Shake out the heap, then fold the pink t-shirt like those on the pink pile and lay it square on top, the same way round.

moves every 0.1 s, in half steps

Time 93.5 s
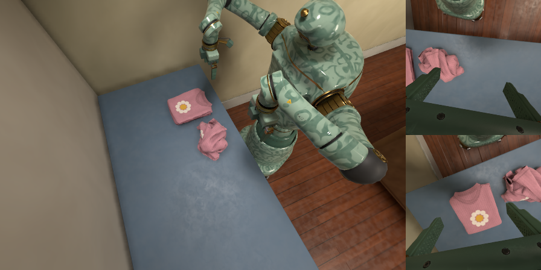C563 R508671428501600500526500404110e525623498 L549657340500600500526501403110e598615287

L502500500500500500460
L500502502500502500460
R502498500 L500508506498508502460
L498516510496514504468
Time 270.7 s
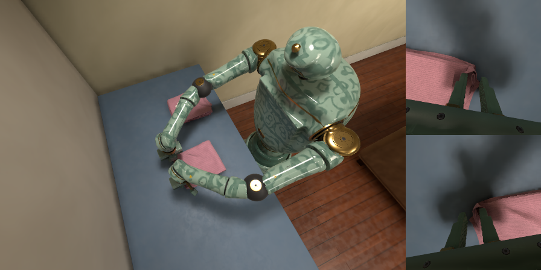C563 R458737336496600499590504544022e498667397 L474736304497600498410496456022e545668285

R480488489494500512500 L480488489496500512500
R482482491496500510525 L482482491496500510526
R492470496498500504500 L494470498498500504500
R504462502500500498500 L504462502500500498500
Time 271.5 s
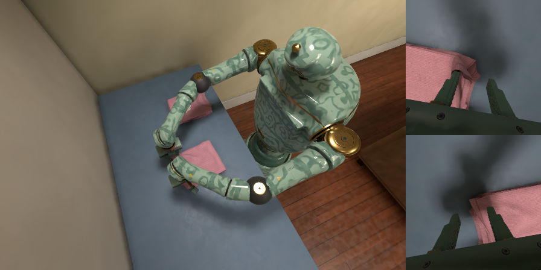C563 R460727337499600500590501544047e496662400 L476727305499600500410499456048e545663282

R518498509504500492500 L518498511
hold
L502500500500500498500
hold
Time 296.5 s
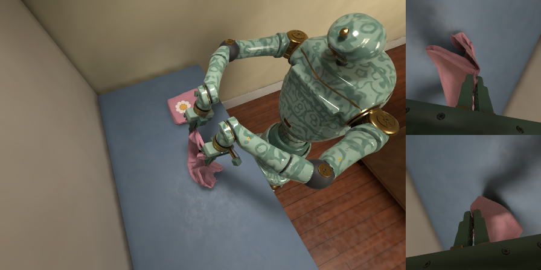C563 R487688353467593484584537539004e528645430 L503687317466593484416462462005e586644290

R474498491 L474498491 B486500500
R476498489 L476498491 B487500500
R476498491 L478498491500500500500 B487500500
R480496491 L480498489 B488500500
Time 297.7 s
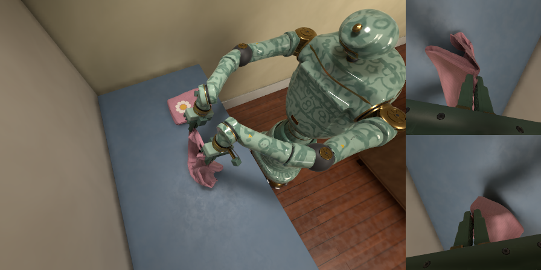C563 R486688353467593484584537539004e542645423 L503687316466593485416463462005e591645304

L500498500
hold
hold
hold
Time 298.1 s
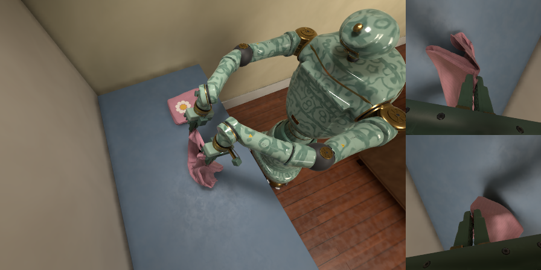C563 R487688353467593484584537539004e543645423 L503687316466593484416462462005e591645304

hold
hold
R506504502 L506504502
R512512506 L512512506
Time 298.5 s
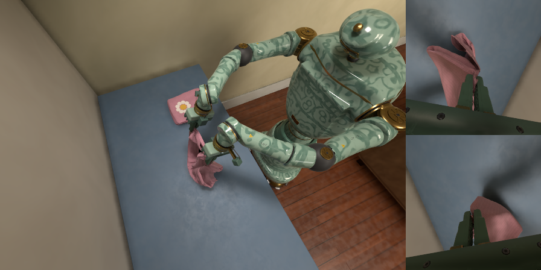C563 R487689353466593484584537539004e543646423 L504688317466593484416462462005e592645304

R520518511 L520518509
R526522513500502500500 L524522511500502500500
R532526513 L530526513
R534530515500502500500 L532530515
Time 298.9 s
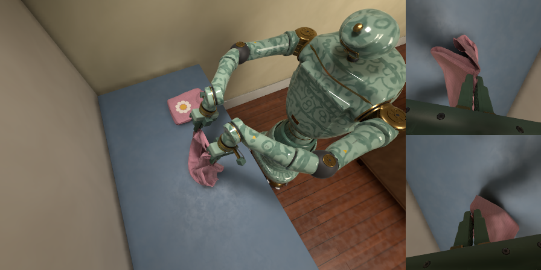C563 R493694355466593484585537538004e541648430 L509693319465593485415462462005e594648299

R535532517500502500500 L534530515
R535530517500502500500 L533530517500502500500
R537528517500502500500 L536528515
R538528515 L538528515500502500500
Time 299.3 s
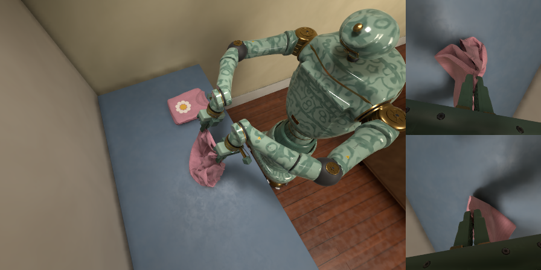C563 R500700359465593485585538537004e539651437 L516700322465592485415462463005e597651294

R538528515500500502500 L538528515
R537526517 L535526517500502502500
R539526517500502502500 L535524517
R539526517 L537524517498500502500
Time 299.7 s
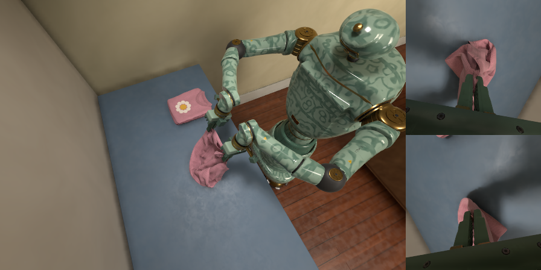C563 R508706362464592485585540536004e539654442 L523705326464592485415461464005e600654289

R539526517 L539526517
R539524517498500500500 L537526517
R539524517 L538526515500502502500
R540526515500500502500 L540524515
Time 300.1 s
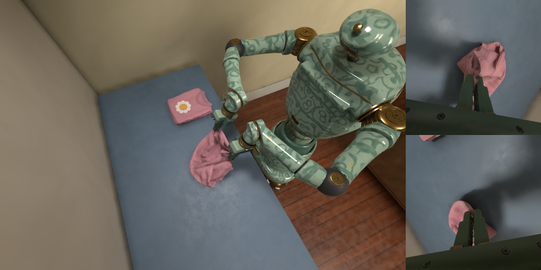C563 R516711366463592484584540535004e538656447 L531711329463591484416460465005e603656287

R538528515500502502500 L540524515500502502500
R538526515500502502500 L537526517498500502500
R537526517500500504500 L537526517498500504500
R538526515498500504500 L537526517
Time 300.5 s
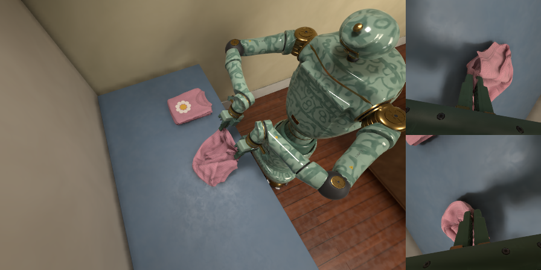C563 R523717369461590484584543535004e539659450 L539716332461591484416458465005e605659285

R538526515498500504500 L538526515498500504500
R540526515 L538526515
R540528515500500504500 L538526515498500504500
R538528515 L538526515
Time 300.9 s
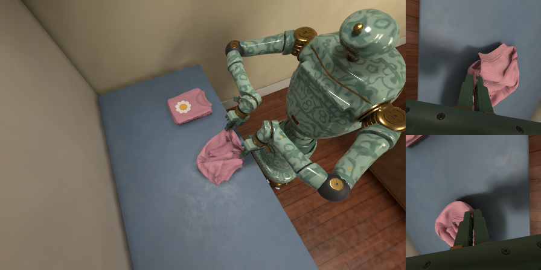C563 R531723372458589483583545534004e539662452 L547722336459589483418455465005e607662284

R536526515498500504500 L538526515498500504500
R538526515498500504500e502512506 L538526515498500504500
R538528515498500506500 L537526517498502506500
R538526513498500506500 L538526515498502508500
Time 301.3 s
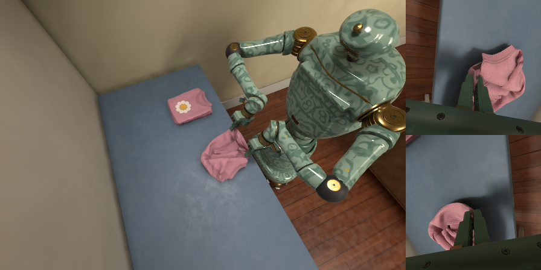C563 R539729375455587482581548533004e540666453 L554728339456588482419452467005e608666283

R538526513498500508500 L538526515496500508500
R538526515496500508500 L536526515496500508500
R532524513496500508500 L532524515496500508500e500518508
R530522513498500508500 L530522513496500508500e498516508
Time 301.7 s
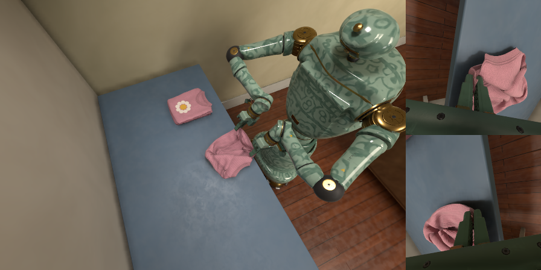C563 R546734378451584479578554532004e541671453 L561733342451585479422447468005e608671284

R524516509498500506500 L524516511498500506500
R518512507498500504500 L518512507498500504500
R510506504
L504500502500500502500
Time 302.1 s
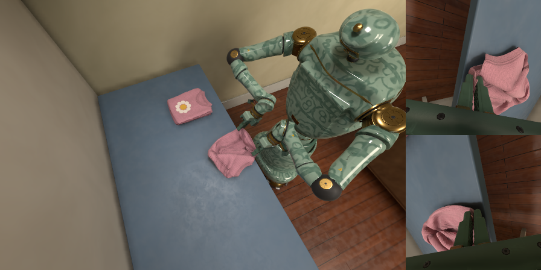C563 R549736380449583478577556531004e542674453 L564735343449583478423445468005e608673286

hold
hold
hold
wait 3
R500500500500500502517
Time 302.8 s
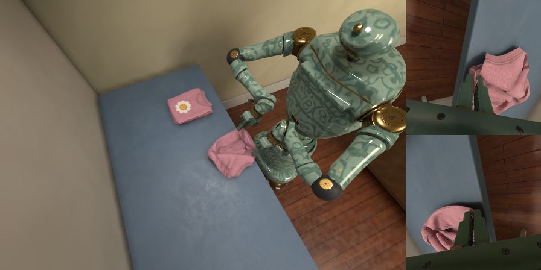C563 R549736380449583478577556531006e542674453 L564735343449583479423444468005e608673286

hold
hold
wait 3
R502496500
R508486504
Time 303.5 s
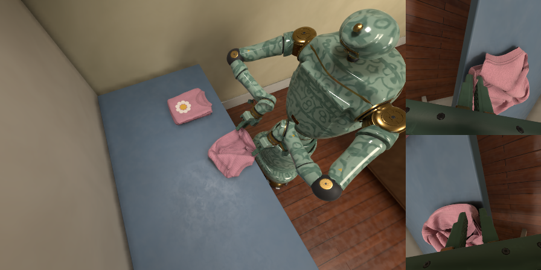C563 R549736380448583478576556531021e542674453 L564735343449583479423444468005e608673286

R516474507
R524464511
R526460511502498500509
R514470504504496498500
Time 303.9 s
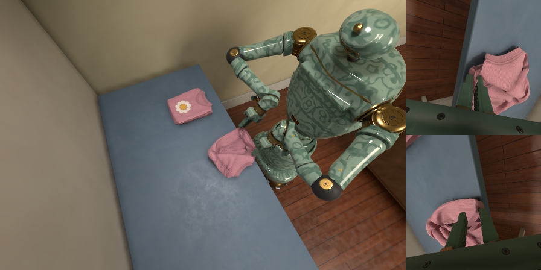C563 R553729381448583478576556532031e541671453 L564735343449583479423444468005e608673286

R498480496506492498500
R486484492510486496500
R480480487512482496500
R478478485516478495500
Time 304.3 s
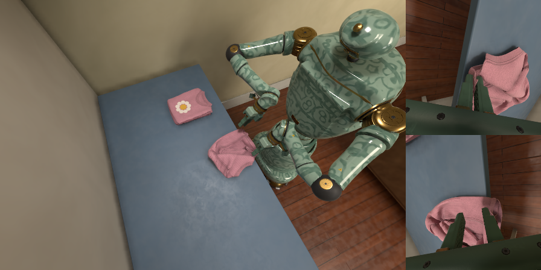C563 R551725380452585479574552542030e540667453 L564735343449583479423444468005e608673286

R477476483516476495500
R475478481518474495500
R475480481518474495500
R477482479516474495500
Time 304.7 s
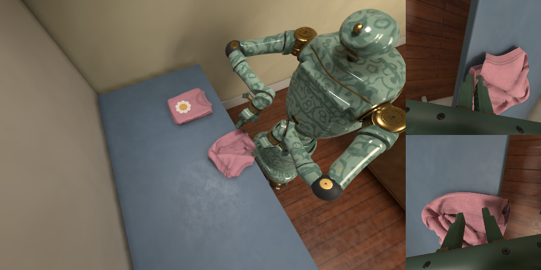C563 R546721376459589482566543561030e539661451 L564735343449583479423444468005e608673286

R479486481516474495500
R479492479516472495500
R477496479516472495500
R479498477514474494500
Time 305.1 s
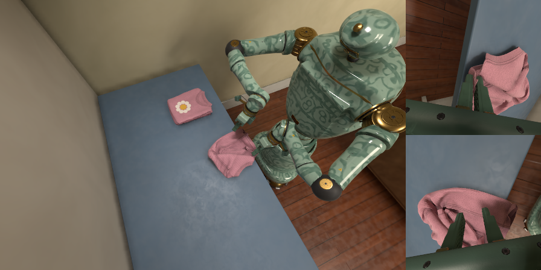C563 R541720372466593486554532578030e539659449 L564735343449583479423444468005e608673286

R479498477514472494500
R481500475512472494500
R481500473512472494500
R481500471512472494500
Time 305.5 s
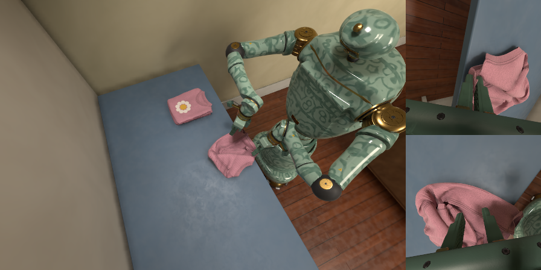C563 R537720366473596489539522590030e539659444 L564735343449583479423444468005e608673286

R481500471512472494500
R481502471512472494500
R483502469512472494500
R483502469512472494500
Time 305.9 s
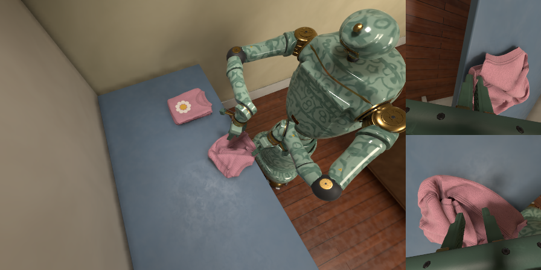C563 R532720360479598493520511597030e540660436 L564735343449583479423444468005e608673286

R483502469512472494500
R485502469512474494500
R487502472510476494500
R491500478508482496500
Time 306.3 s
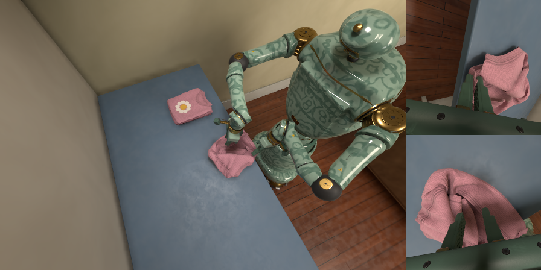C563 R529721354485599498501502600030e542661427 L564735343449583479423444468005e608673286

R492500486506488498500
R496500492502494500500
R500500498
hold
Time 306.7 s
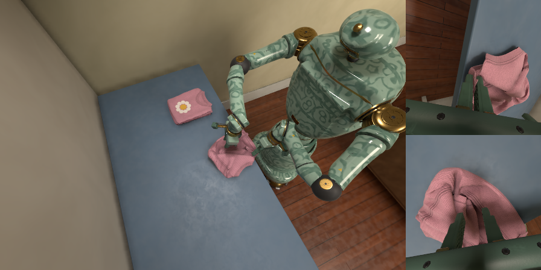C563 R528721352486599500496500600030e543661424 L564735343449583479423444468005e608673286

hold
R500508498500498498495
R500518494500494496500
R500528490500492496500
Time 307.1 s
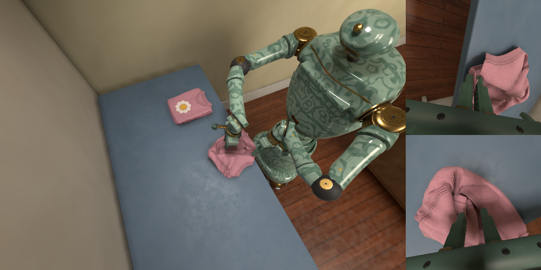C563 R528723351487599500494500600025e543662423 L564735343449583479423444468005e608673286

R500532490500490496500
R502536494500490494500
R502536498
R502536500500496498500
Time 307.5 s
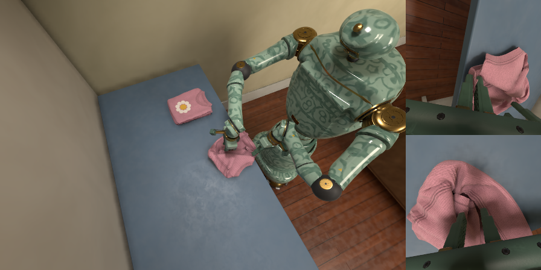C563 R528731350491600499488500599025e545667421 L564735343449583479423444468005e608673286

R500536500
R500532500
R500524502
R502512500
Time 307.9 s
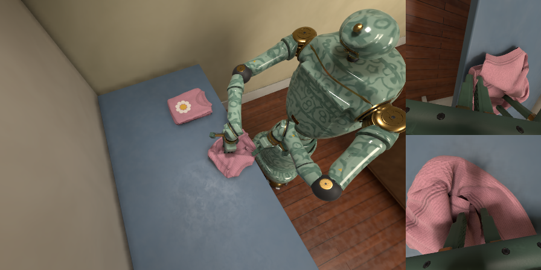C563 R528737350491600499487499599026e547671421 L564735343449583479423444468005e608673286

R502504500
hold
hold
R500498500500500500489
hold
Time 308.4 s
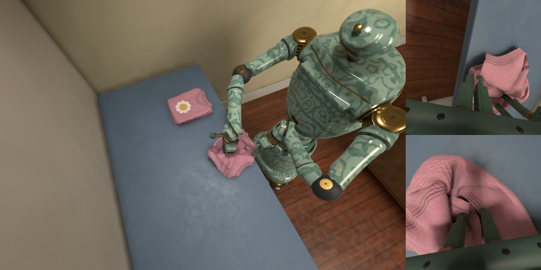C563 R528738350491600499487500599026e547672421 L564735343449583479423444468005e608673286

hold
hold
R502498502500500500485
hold
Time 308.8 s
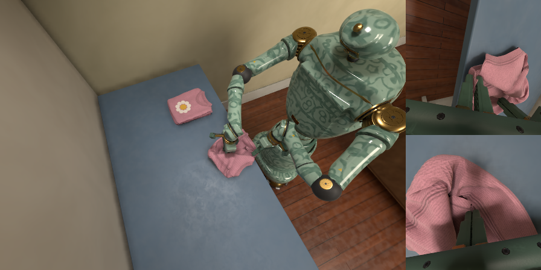C563 R528738350491600499487500599000e547672421 L564735343449583479423444468005e608673286

hold
R500500500
hold
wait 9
R504492500500502500527
